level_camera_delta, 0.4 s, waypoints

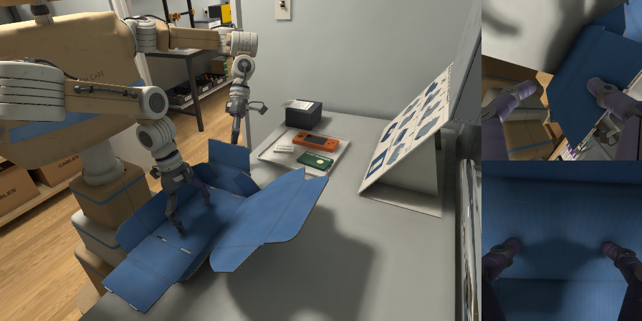R -166 506 541, 21 97 -11, 52 -1 86, 89, tips 0 -53 146, 0 53 147. L -58 422 717, -19 83 -52, 11 -51 -85, 56, tips 0 36 146, 0 -36 146. Base. Camera 525, -5 54 84, 100 8 0

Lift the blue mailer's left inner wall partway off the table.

R499510500499500501508t500500501i500507500 L498481459516550449501t500501500i500500500 B500500500
